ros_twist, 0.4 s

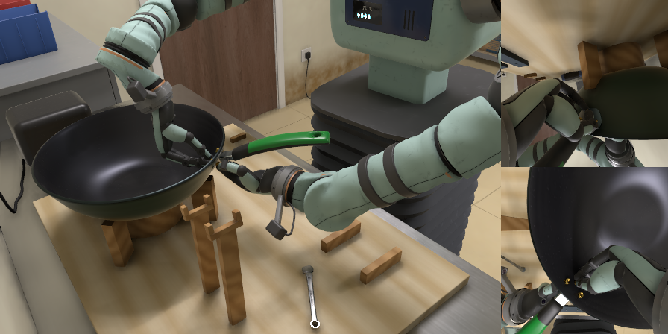R 497 -48 1005, -51 72 -46, 30 -36 -89, 0, tips 10 38 103, 18 43 105, 4 44 105. L 485 -36 996, 49 -73 48, 35 67 66, 0, tips 18 -30 90, 15 -47 92, 6 -37 56. Base. Camera 831 484 1397, -52 -65 -56, -75 66 -7

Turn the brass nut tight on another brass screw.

right_twist: {linear: {x: 0.000, y: 0.000, z: 0.000}, angular: {x: 0.00, y: 0.00, z: 0.00}}
right_gripper: {position: 0.000}
right_thumb: {thumb_x: 0.000, thumb_y: 0.000, thumb_z: 0.000}
right_index: {index_x: 0.000, index_y: 0.000, index_z: 0.000}
right_middle: {middle_x: 0.000, middle_y: 0.000, middle_z: 0.000}
left_twist: {linear: {x: 0.001, y: 0.002, z: 0.000}, angular: {x: -0.26, y: 0.49, z: -0.20}}
left_gripper: {position: 0.006}
left_thumb: {thumb_x: 0.000, thumb_y: 0.013, thumb_z: 0.002}
left_index: {index_x: -0.001, index_y: -0.013, index_z: 0.001}
left_middle: {middle_x: 0.000, middle_y: 0.000, middle_z: 0.002}
cmd_vel: {linear: {x: 0.000, y: 0.000}, angular: {z: 0.000}}
